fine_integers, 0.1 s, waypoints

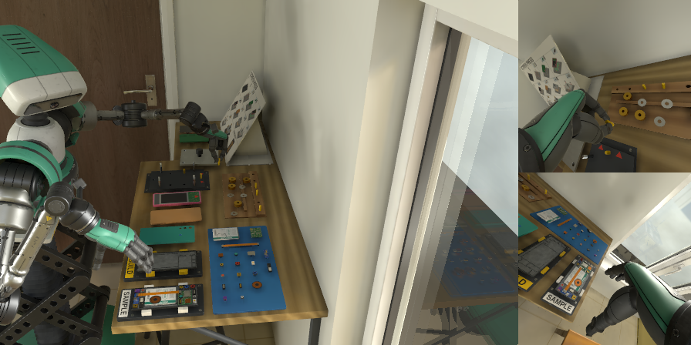R 322 -435 1028, 0 0 -100, 100 0 0, 96, tips 15 -12 123, 21 106 124, 4 106 125, -13 107 122, -28 104 102. L 585 205 964, 1 0 -100, -80 -59 -1, 0, tips 15 -38 124, 17 -55 125, 6 -45 62, -10 -43 56, -22 -42 51. Base. Camera 495 -1339 1761, 13 87 -48, 99 -14 3
32210,-43492,102844,22198,22213,32,9600,1494,-1202,12307,2112,10564,12424,394,10632,12533,-1255,10667,12163,-2815,10435,10223,58547,20481,96441,-28040,14149,-161,0,1534,-3753,12379,1662,-5534,12500,642,-4510,6247,-1002,-4333,5564,-2186,-4180,5098,0,0,0

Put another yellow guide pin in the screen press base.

32240,-43509,102821,22215,22218,6,9600,1492,-1200,12307,2113,10562,12425,393,10631,12533,-1256,10666,12164,-2815,10434,10224,53090,20327,96206,-28015,14363,-5,0,1625,-4695,12043,1779,-4627,12169,637,-4528,6314,-1013,-4361,5534,-2108,-4085,5110,-32,-17,1
